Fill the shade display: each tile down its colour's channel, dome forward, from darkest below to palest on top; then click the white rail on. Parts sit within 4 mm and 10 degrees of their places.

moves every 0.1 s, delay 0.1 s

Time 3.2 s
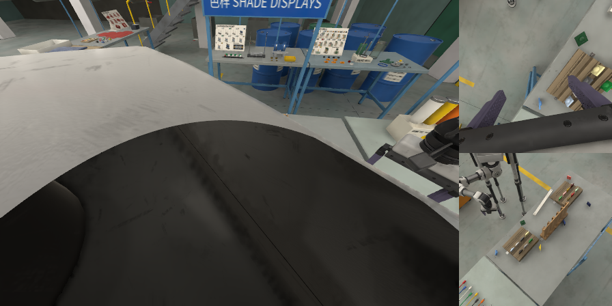C548 R597585296500600500440500580110e594553209 E554548

hold
E491501
E467504
E434507
E400511
E375514
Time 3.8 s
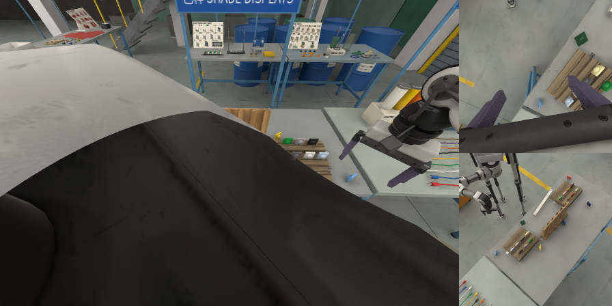C549 R585585312500600500428500569110e596553225 E544549

E364515
E369515
E389512
E421509
hold
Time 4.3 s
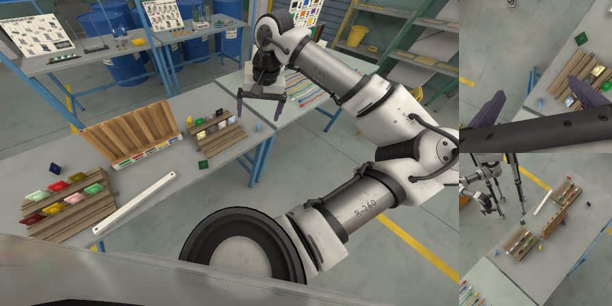C554 R509583349500600500400500506110e573551291 E504554

hold
hold
hold
hold
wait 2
B501500502
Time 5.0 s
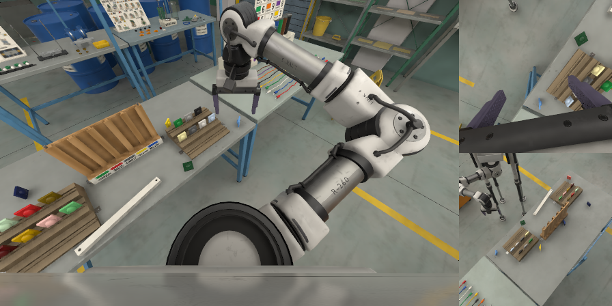C554 R501583350500600500400500499110e569551296 E500554

B502498509
B505496519
B508495530
B512493541
B515492550
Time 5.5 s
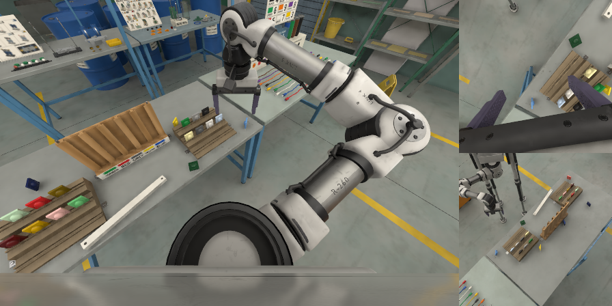C554 R501583350500600500400500499110e569551296 E500554

B517490558
B518489565
B519489571
B521488574
B522488576
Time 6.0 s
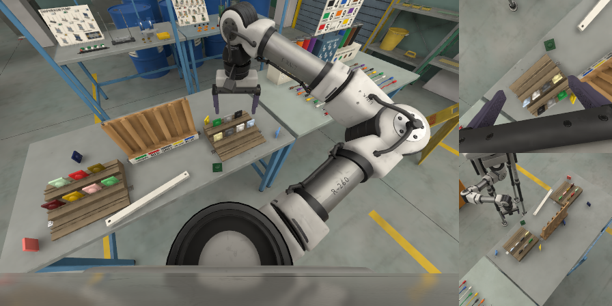C554 R501583350500600500400500499110e569551296 E500554

B522488577
B522488577
B521488574
B520488570
B518489564
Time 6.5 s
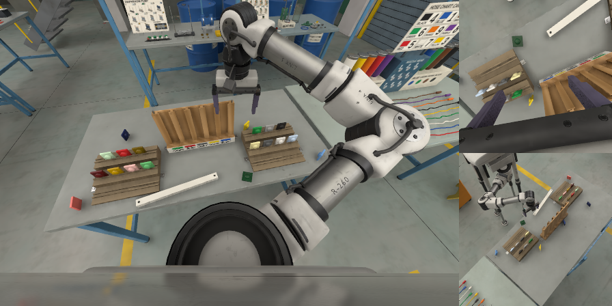C554 R501583350500600500400500499110e571551293 E500554

B516491558
B514492549
B511493540
B508495530
B505497519
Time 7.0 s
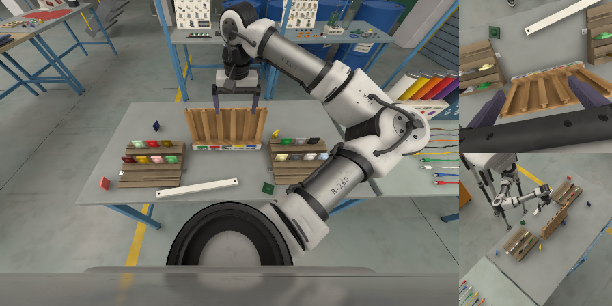C554 R501583350500600500400500499110e570551295 E500554

B502499509
hold
hold
hold
hold
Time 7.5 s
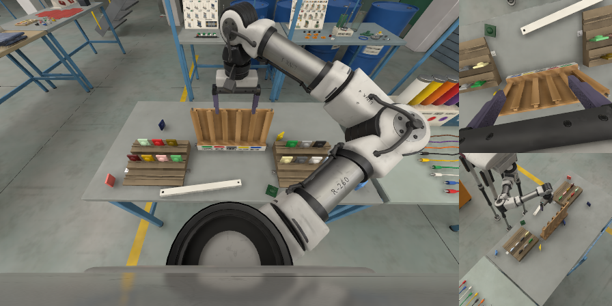C554 R501583350500600500400500499110e569551296 E500554

R493497500500500500460e497488499
R485495499500501500460e492478501
R470500499500505500460e485479510
R456508498500509500500
R448513498500515500500
R446515498500521500460e470498531
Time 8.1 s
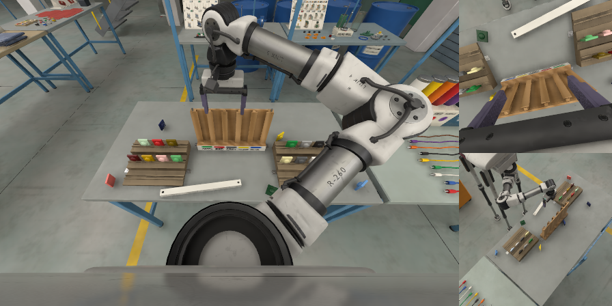C554 R486584349500600500400500509093e560542303 E500554

R446517498500523501460
R446518498500523501464
R446519498501523500500
R446519498501523500500
R446520498501523501500e459505526
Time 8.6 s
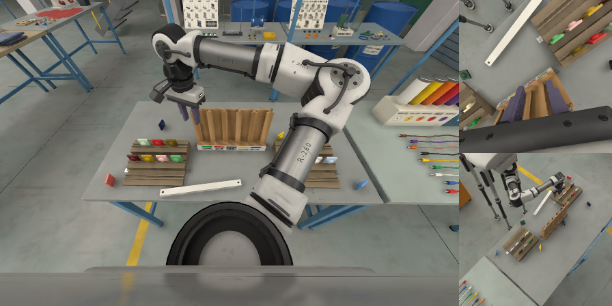C554 R460592348501600500411501546036e544540316 E500554

R447521499500524501500
R447522499500524501500
R447522499501523500500
R447523498501523500500
R448523498500523501500
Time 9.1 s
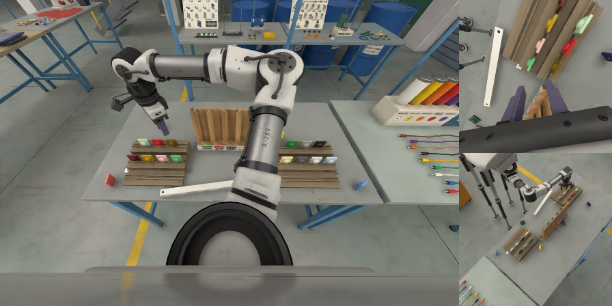C554 R428605346501600500442501581036e514542329 E500554

R448524499500523501500
R449526499501523501500
R449527498501523501500
R451528498500523500500
R455530499500520500500
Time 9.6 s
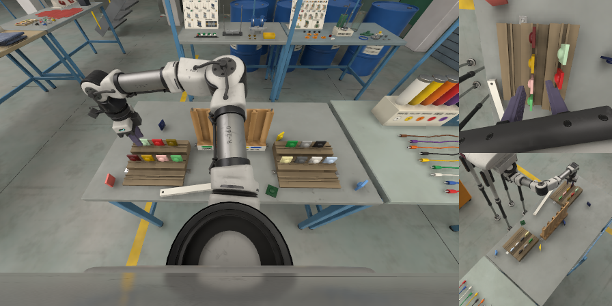C554 R401619345500600500481500598036e487549332 E500554

R461532500501516501500
R474528500501509501500
R487521500500504501500
R496511501
hold
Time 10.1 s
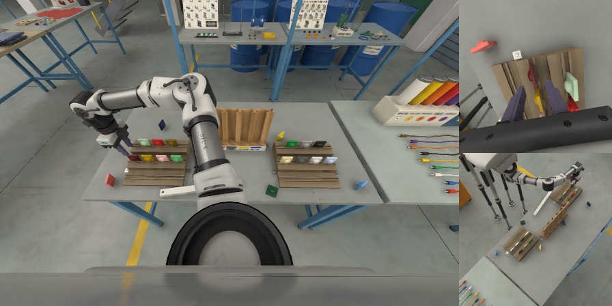C554 R386632344500600500501500600036e475557332 E500554

hold
hold
R500507499
R499515498
R499519497
R500518498501500500464
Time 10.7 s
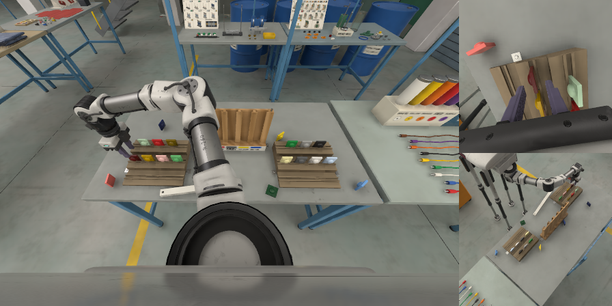C554 R386637343500600500501500600036e474560332 E500554

R500511499
R500505500500500500500
hold
hold
hold
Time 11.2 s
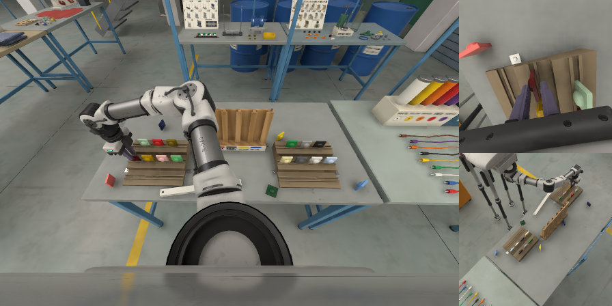C554 R386641343500600500501500600012e474561332 E500554

hold
R500492500
R501481500
R504467501
R510458503
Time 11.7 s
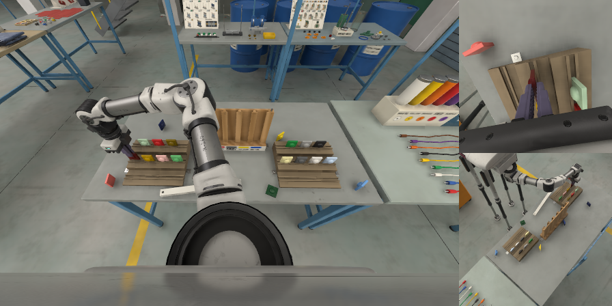C554 R386636343500600500501500600007e474559332 E500554

R523458507
R535461510
R542465513
R545469514
R547471514
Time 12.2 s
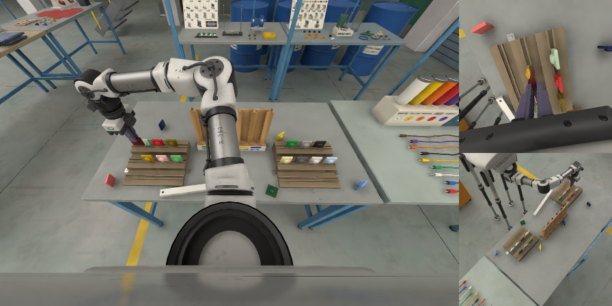C554 R402615348499600501501499600007e489547332 E500554

R547472514e543495497
R548474515e543500496
R549476516e541496493
R549476515
R549476515
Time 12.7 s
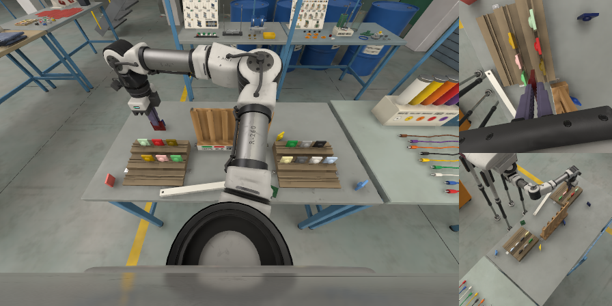C554 R430599357499600500501500600007e517541328 E500554

R550478515
R551479516
R551480516
R551482515
R551484516500499499500
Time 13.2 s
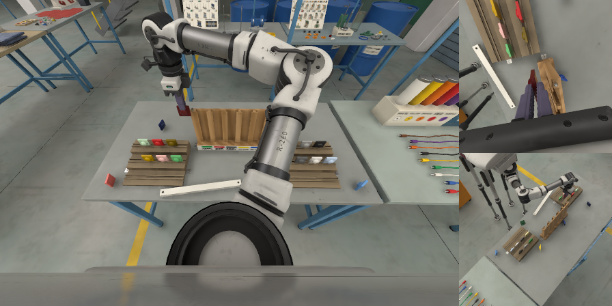C554 R457588366499600500501500600007e536538320 E500554

R551487516
R550493516
R546499514
R531507510
R516513505
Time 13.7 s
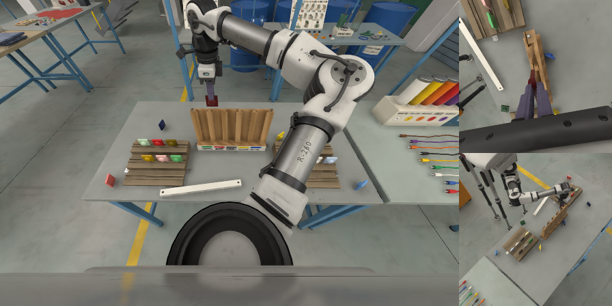C554 R480585373500600500500500600007e546539313 E500554

R505510502
hold
hold
R500504500
R499509500500501500500
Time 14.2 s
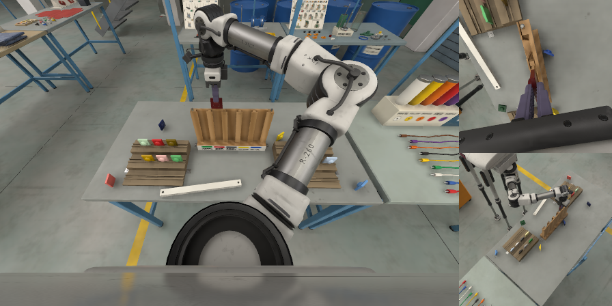C554 R483588374500600500500500600007e549541313 E500554

R499511500
R500510500
R500512500
R500515500500500500529
R500516500
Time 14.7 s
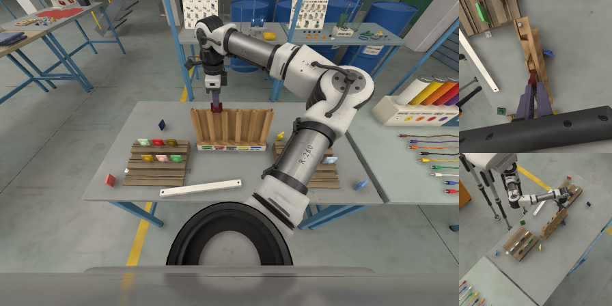C554 R482594374500600500501500600007e550543313 E500554

R500514500
R500508500
hold
hold
hold
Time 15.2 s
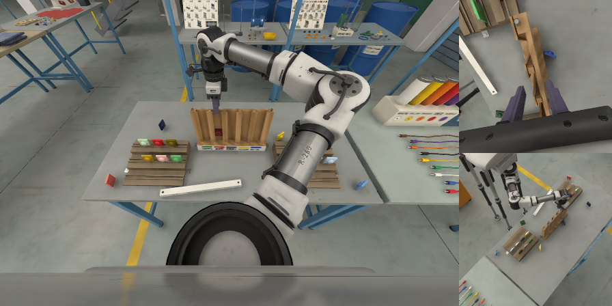C554 R482599374500600500501500600036e550546314 E500554

hold
hold
R497492500
R491484499
R475482496
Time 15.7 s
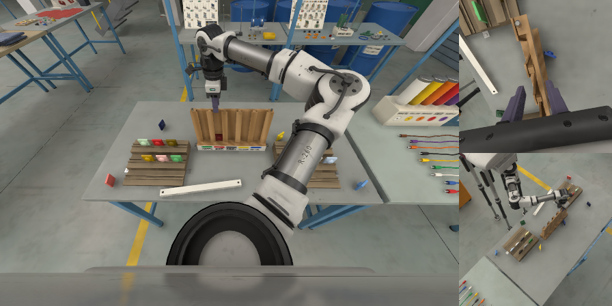C554 R481596374500600500501500600036e549544314 E500554

R460486493
R450493492
R445500491
R443506491
R444510491
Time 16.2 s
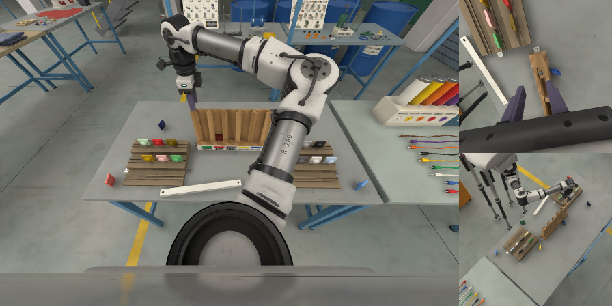C554 R455593370501600500501500600036e532541323 E500554

R445514491500500501500
R446518491
R448522492
R451526492
R454532492
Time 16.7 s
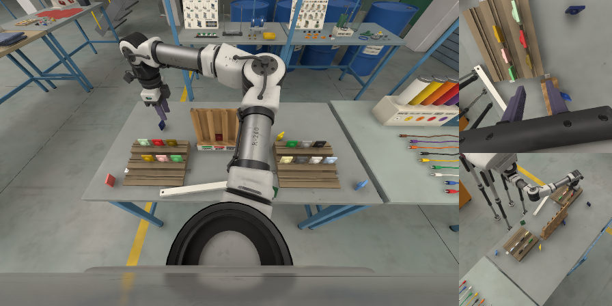C554 R426604365500600500501500600036e511546331 E500554

R458537493
R467542495
R477543497
R488535499
R495524499
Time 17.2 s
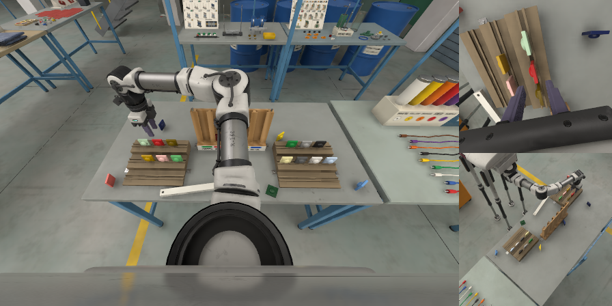C554 R411623362500600500501500600036e498555334 E500554

R499512500
hold
R500500500
hold
R500501500
R500507500
R500514500
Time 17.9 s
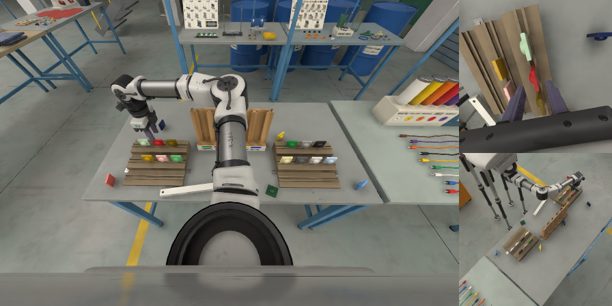C554 R411628362500600500501500600036e497559335 E500554

R500517500
R500517500500500500464
R500511500
R499505500
hold
